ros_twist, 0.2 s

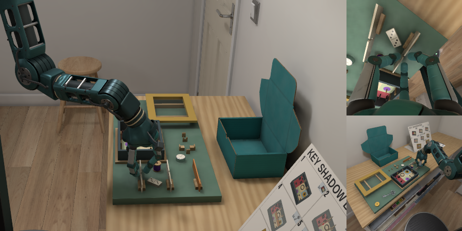R 469 -86 59, 0 0 -100, -96 -28 0, 19, tips 0 -18 153, 15 9 153, -15 9 153. Base. Camera 717 -1176 803, -13 88 -45, 98 17 5

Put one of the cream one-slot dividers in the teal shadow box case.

twist: {linear: {x: 0.002, y: -0.002, z: -0.030}, angular: {x: 0.00, y: 0.00, z: 0.00}}
gripper: {position: 0.019}
thumb: {thumb_x: 0.000, thumb_y: 0.000, thumb_z: 0.000}
index: {index_x: 0.000, index_y: 0.000, index_z: 0.000}
middle: {middle_x: 0.000, middle_y: 0.000, middle_z: 0.000}
cmd_vel: {linear: {x: 0.000, y: 0.000}, angular: {z: 0.00}}
